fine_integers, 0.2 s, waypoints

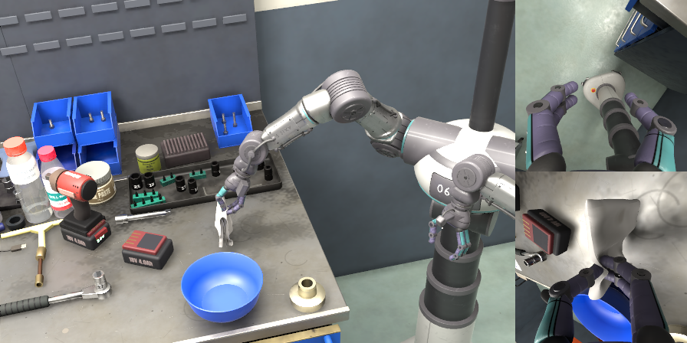R 348 -444 107, 33 -33 -88, -63 63 -47, 0, tips 0 -3 93, 8 5 96, -8 5 96. L 260 30 132, 22 -13 -97, -35 -94 5, 45, tips 0 29 96, 8 -27 97, -8 -28 97. Camera 1176 256 985, -66 -48 -58, -55 83 -7
34753,-44413,10703,-11030,26637,-6590,0,0,-346,9339,760,479,9577,-760,521,9574,25957,2960,13231,29797,-5278,3767,4529,0,2886,9565,760,-2720,9678,-760,-2824,9670

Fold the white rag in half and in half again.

34754,-44408,10706,-11025,26631,-6585,0,0,770,8696,760,-589,9050,-760,-506,9037,25953,2959,13242,29796,-5277,3766,4536,0,2889,9560,760,-2747,9680,-760,-2851,9671
